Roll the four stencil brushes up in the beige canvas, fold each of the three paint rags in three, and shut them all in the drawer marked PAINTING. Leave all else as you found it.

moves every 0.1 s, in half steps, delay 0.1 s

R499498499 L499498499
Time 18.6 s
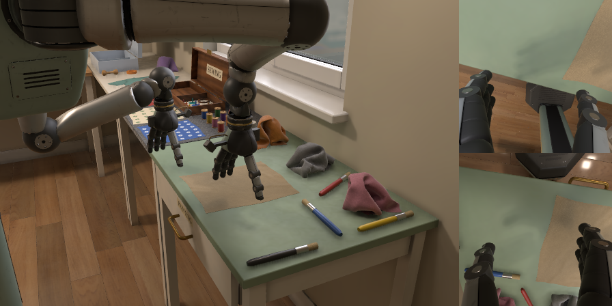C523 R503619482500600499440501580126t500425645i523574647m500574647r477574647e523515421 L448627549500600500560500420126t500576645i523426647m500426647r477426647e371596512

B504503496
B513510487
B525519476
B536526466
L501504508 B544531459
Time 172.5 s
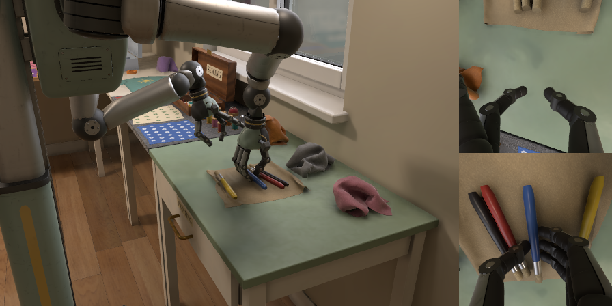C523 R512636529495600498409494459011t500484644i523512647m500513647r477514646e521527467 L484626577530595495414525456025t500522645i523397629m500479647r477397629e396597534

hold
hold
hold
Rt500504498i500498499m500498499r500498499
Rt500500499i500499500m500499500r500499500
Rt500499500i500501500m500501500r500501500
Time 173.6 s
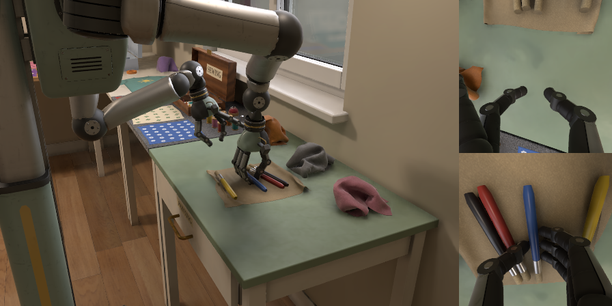C523 R512637529495600498409495459016t500482644i523515647m500515647r477516646e521528467 L484626577530595495414525456025t500522645i523397629m500479647r477397629e396597534

R498500499i500504500r500502500
Rr500502500
hold
hold
R498490499t500499501i500502500m500502500r500502501
R498484499t500498501r500502501
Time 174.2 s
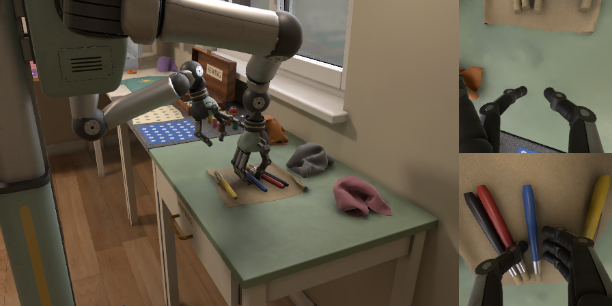C523 R512637529495600498409495459022t500479644i523519647m500519647r477519646e521528467 L484626577530595495414525456025t500522645i523397629m500479647r477397629e396597534

R501478498t500496500i500504500m500504500r500504500
R501474498t500499500i500501500m500501500r500501500
R501478498t500496500i500504500m500504500r500504500
R500488500500498500500t500499500i500501500m500501500r500501500e500488509
R503496502t500496500i500504500m500504500r500504500
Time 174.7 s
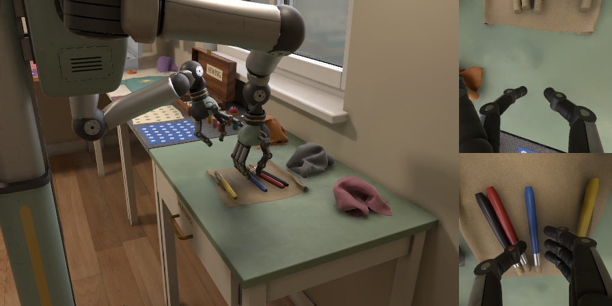C523 R513632529495600498409495459027t500477645i523522647m500522647r477522647e522525466 L484626577530595495414525456025t500522645i523397629m500479647r477397629e396597534

R505498503t500499500i500501500m500501500r500501500 L498500499
R506500501t500496500i500504500m500504500r500504500
R504498500t500499500i500501500m500501500r500501500
R504498500501498498500t500496500i500504500m500504500r500504500
R505498503t500499500i500501500m500501500r500501500
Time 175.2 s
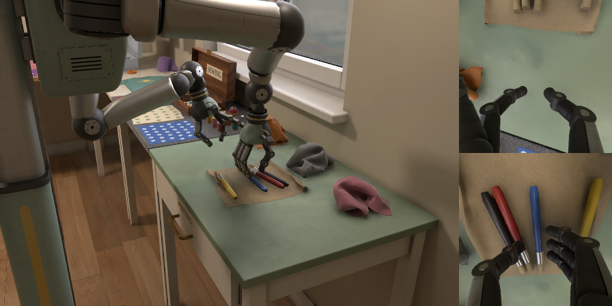C523 R514632530495600498409495458035t500473645i523526647m500526647r477526647e522524467 L484626577530595495414525456025t500522645i523397629m500479647r477397629e396596533

R503498502t500496500i500504500m500504500r500504500
R504498500t500499500i500500499m500500499r500500499
R506498501t500496500i500504500m500504500r500504500
R506500501t500499500i500501500m500501500r500501500
R503500502501498498500t500496500i500504500m500504500r500504500
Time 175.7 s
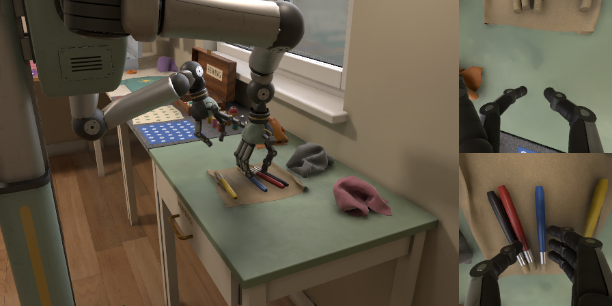C523 R516632530496600498410496457040t500470645i523528647m500528646r477528647e522523468 L484626577530595495414525456025t500522645i523397629m500479647r477397629e396596533

R503498502t500499500i500501500m500501500r500501500
R503498502t500495500i500504500m500504500r500504500
R504498500t500499500i500501500m500501500r500501500
R504498500t500496500i500504500m500504500r500504500
R504498500500498500500t500499500i500501500m500501500r500501500
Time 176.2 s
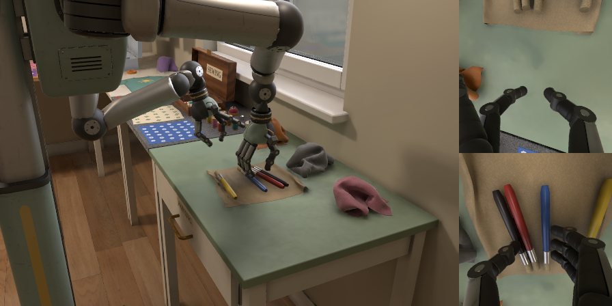C523 R518632531497600499410497456048t500467645i523532647m500532647r477532647e522523468 L484626577530595495414525456025t500522645i523397629m500479647r477397629e396596533

R503498502t500495500i500504500m500504500r500504500
R505498503t500499500i500501500m500501500r500501500
R504498500501500498500t500495500i500504500m500504500r500504500
R503500499t500493500i500507500m500507500r500507500
Rt500490500i500510500m500510500r500510500
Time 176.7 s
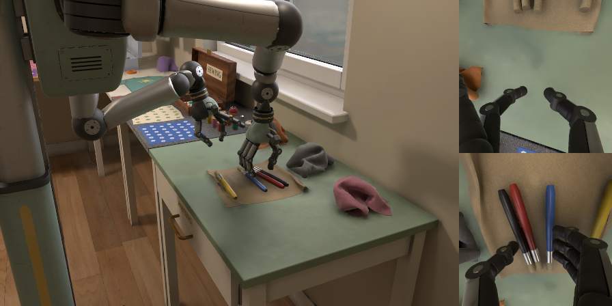C523 R519632532497600499410497456053t500464645i523535647m500535647r477535647e521523469 L484626577530595495414525456025t500522645i523397629m500479647r477397629e396596533

Rt500488500i500511500m500511500r500511500
Rt500488500i500511500m500511500r500511500
hold
hold
hold
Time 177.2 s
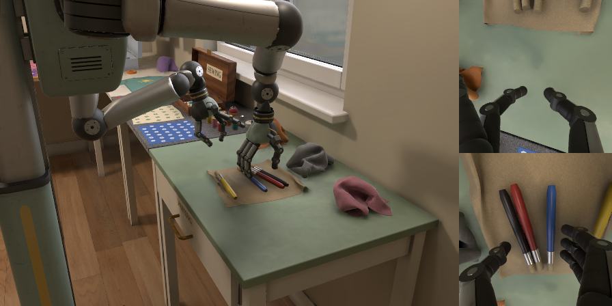C523 R519632532497600499410497456082t500450645i523549647m500549647r477549647e521523469 L484626577530595495414525456025t500522645i523397629m500479647r477397629e396596533

R498502499
R498508499
R498516499
R499520497
R499516497
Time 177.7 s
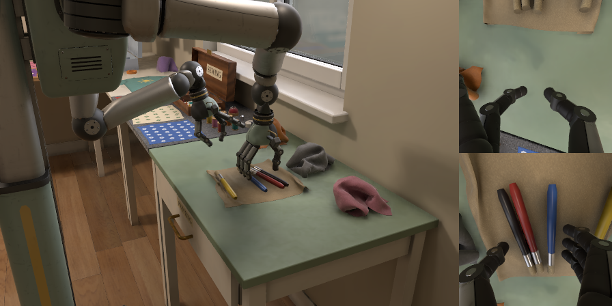C523 R519634532497600499410497456085t500448645i523550647m500550647r477550647e521524469 L484626577530595495414525456025t500522645i523397629m500479647r477397629e396596533

R498510499
R498506499
hold
hold
hold
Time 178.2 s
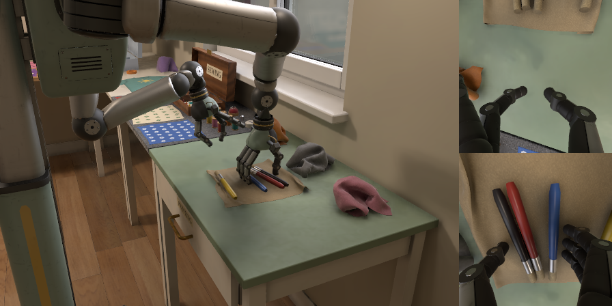C523 R519637532497600499410497455085t500448645i523550647m500550647r477550647e520526470 L484626577530595495414525456025t500522645i523397629m500479647r477397629e396596533

R500496500501502498500
Rt500502500i500499500m500499500r500499500
R500496500501502498500t500504500i500500499
R501498498500502500500t500507500i500498500m500498500r500498500
R501498498t500503500m500498500r500498500
R500498500t500503500i500495500m500495500r500496500
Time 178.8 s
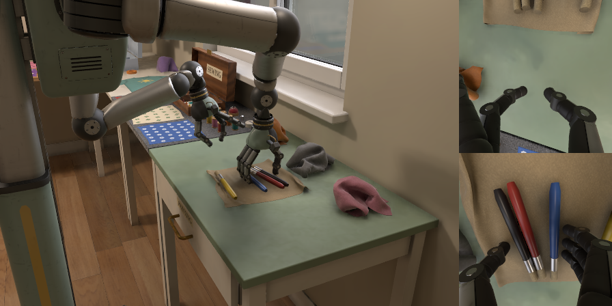C523 R520637532498600499410498457082t500451645i523550647m500550647r477550647e520526470 L484626577530595495414525456025t500522645i523397629m500479647r477397629e396596533

R500498500500502500500r500495500
Ri500495500m500495500
R501498498t500502500i500496500m500496500r500496500
R503498499i500495500m500495500r500495500
Rt500503500
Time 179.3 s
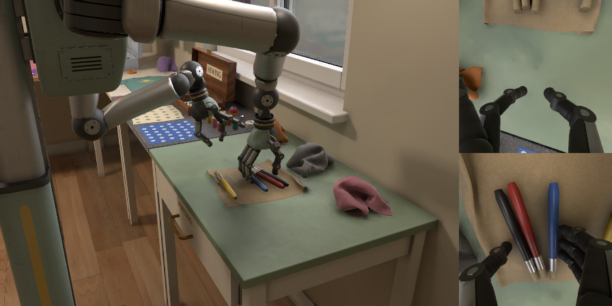C523 R520637532498600499409498458073t500453645i523544647m500544647r477545647e520526470 L484626577530595495414525456025t500522645i523397629m500479647r477397629e396596533

R500500500500502500500i500495500m500495500r500495500
R500498500t500504500
R500498500t500504500i500496500m500496500r500495500
Rt500505500i500497500m500497500
R500500500t500505500i500496500m500496500r500495500
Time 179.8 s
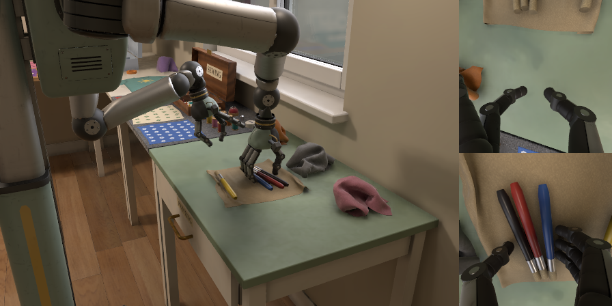C523 R521637533498600499409498459064t500457645i523538647m500539647r477539647e520526470 L484626577530595495414525456025t500522645i523397629m500479647r477397629e396596533

Rt500505500i500496500m500496500
R501498498500502500500t500505500i500495500m500495500r500495500
R503498499t500505500
Rt500505500i500496500m500496500r500495500
R500498500t500505500i500497500m500497500
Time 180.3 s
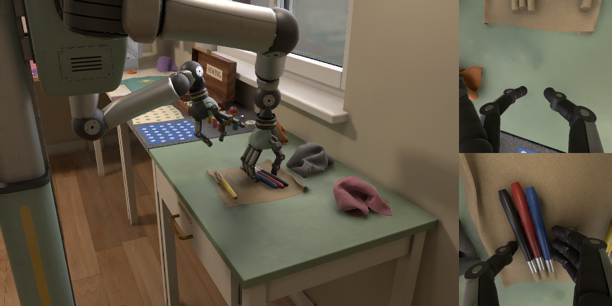C523 R522637533498600499409497460052t500463645i523533647m500533647r477533647e520527471 L484626577530595495414525456025t500522645i523397629m500479647r477397629e396596533

R500498500t500503500i500498500r500498500
Rt500505498i500497499m500497499r500497499
R499498497500502500500t500506498r500497499
R499498497t500507498i500496499m500496499r500495499
R499498497500500500500t500505499i500497500r500495499
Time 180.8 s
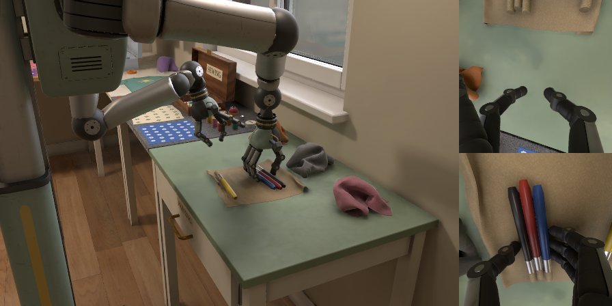C523 R522637533498600499408497460044t500468644i523529646m500529646r477530647e520527471 L484626577530595495414525456025t500522645i523397629m500479647r477397629e396596533

Rm500496500
Rt500500501i500502501m500501501r500499500
hold
Rr500500501
R498500499
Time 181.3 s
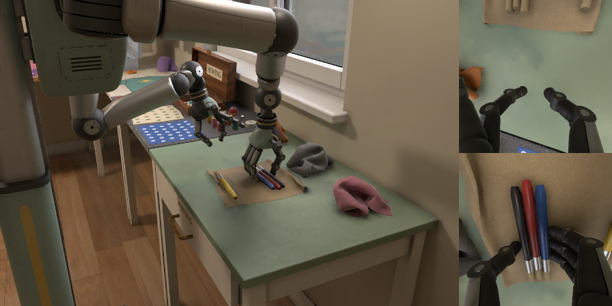C523 R522636533497600499408497460044t500468645i523529647m500530647r477530646e520527471 L484626577530595495414525456025t500522645i523397629m500479647r477397629e396596533

hold
Rr500499500
Rm500499499
Rt500500501i500501499m500501499r500500499
Rt500496500i500505500m500505499r500505499
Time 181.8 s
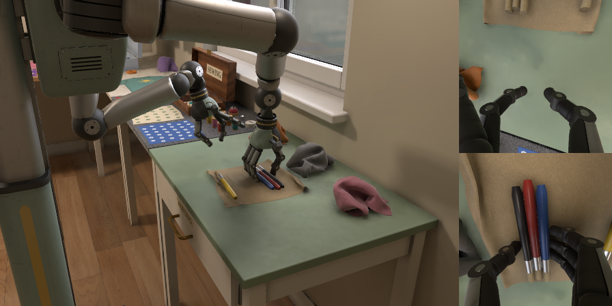C523 R522637533497600499408497460045t500468645i523530647m500530647r477530647e520527471 L484626577530595495414525456025t500522645i523397629m500479647r477397629e396596533

Rt500495500m500506500r500506499
Rm500504500
Rr500502500
Rt500499500
hold
hold
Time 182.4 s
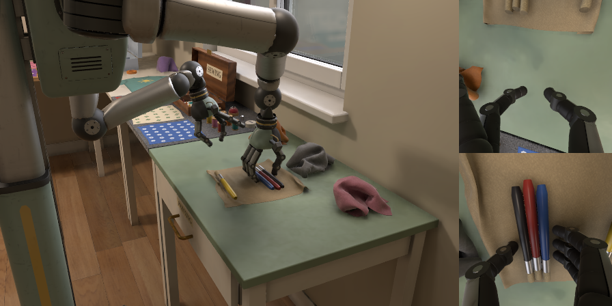C523 R522637533497600499408497460054t500463645i523535647m500535646r477535646e520527471 L484626577530595495414525456025t500522645i523397629m500479647r477397629e396596533

R498488499
R498478499
R496470495
R487468490t500502499i500498499m500499500r500499500
R473476487500502500500i500499499
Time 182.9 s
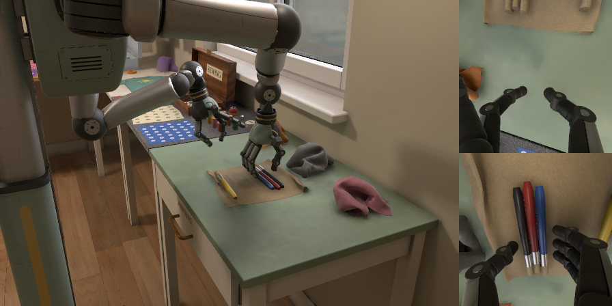C523 R521632533498600499408497460054t500463645i523535647m500535646r477535646e521524470 L484626577530595495414525456025t500522645i523397629m500479647r477397629e396596533

R458488481499502502500t500505499i500497500m500498500r500498500
R451496477499504502500t500503500m500497500r500497500
R450498474499504502500t500504500i500496500m500495500r500495500
R446500474t500504500i500495500r500495500
R446500474499502502500t500504500i500495500m500495500r500495500
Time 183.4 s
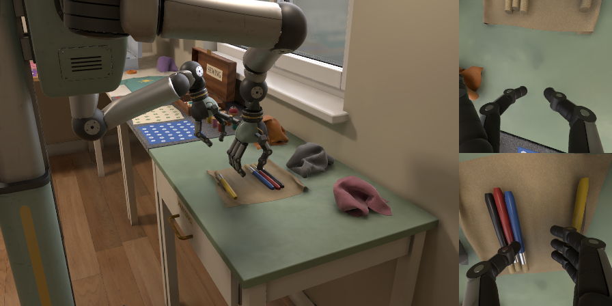C523 R510630527497600499407496462046t500468645i523531646m500531646r477532646e523524465 L484626577530595495414525456025t500522645i523397629m500479647r477397629e396596533

R448500475499504502500t500504500i500495500m500495500r500495500e503502490
R449500476499504502500t500504500i500495500m500495500r500495500
R456504477t500504500i500495500m500495500r500495500
R461508480499502502500t500504500m500496500r500496500
R471512486t500501500i500500501m500500501r500500501
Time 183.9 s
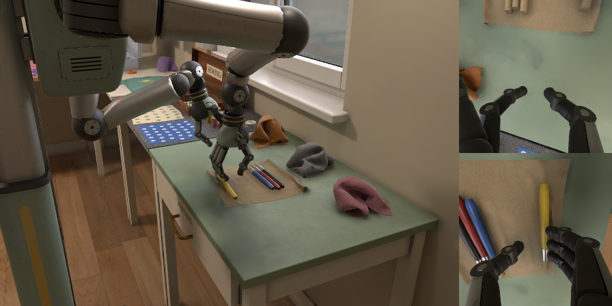C523 R497631521496600498407495465034t500473645i523523646m500525646r477525646e524525462 L484626577530595495414525456025t500522645i523397629m500479647r477397629e396596533

R482516492t500504500i500498500m500498500r500498500
R491522495t500500501i500499500m500499500r500499500
R498524496t500501500
R498522499t500503499i500497499m500497499r500497499
R498514499t500501500i500499500m500499500r500499500
